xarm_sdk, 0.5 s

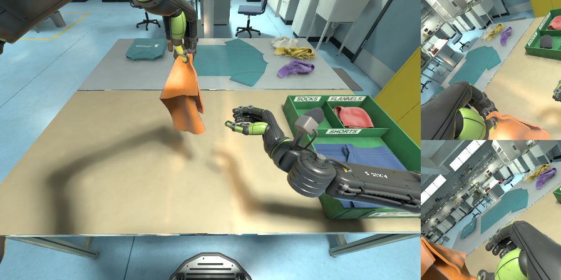R 445 -63 1116, 45 87 -21, 89 -46 -2, 33, tips 15 23 125, 21 71 125, 4 71 125, -12 71 122, -28 73 109. L 505 57 1250, -1 0 -100, -91 42 0, 0, tips 16 -45 121, 21 -60 126, 4 -56 125, -12 -51 122, -27 -53 110. Base. Head 0 50. Camera 101 -1 1439, 64 0 -77, 0 -100 0
right.set_servo_cartesian([445.2, -63.3, 1116.0, -175.5, -78.0, 58.0])
right.set_gripper_position(295)
right.move_thumb(15.4, 22.7, 124.5)
right.move_index(21.1, 70.7, 125.5)
right.move_middle(3.8, 71.4, 125.3)
right.move_ring(-12.4, 71.3, 121.9)
right.move_little(-27.7, 73.0, 109.3)
left.set_servo_cartesian([505.3, 56.7, 1249.6, 179.8, -0.2, -114.5])
left.set_gripper_position(0)
left.move_thumb(15.6, -45.1, 121.4)
left.move_index(21.1, -59.8, 125.8)
left.move_middle(4.0, -56.0, 124.7)
left.move_ring(-12.5, -50.8, 121.9)
left.move_little(-27.3, -53.1, 109.5)
base.move(0.0, 0.0, 0.0)
head.move(0.1, 50.0)

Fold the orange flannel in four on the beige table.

right.set_servo_cartesian([451.7, -25.1, 1128.8, -177.2, -75.0, 48.7])
right.set_gripper_position(215)
right.move_thumb(15.5, 29.8, 123.1)
right.move_index(21.1, 65.6, 124.5)
right.move_middle(3.8, 68.0, 124.3)
right.move_ring(-12.4, 69.9, 121.9)
right.move_little(-27.8, 70.4, 109.4)
left.set_servo_cartesian([505.1, 57.0, 1249.7, 179.8, -0.2, -114.5])
left.move_thumb(20.0, -71.7, 106.2)
left.move_index(19.8, -38.0, 116.6)
left.move_middle(4.6, -47.2, 120.1)
left.move_little(-27.2, -53.1, 109.5)
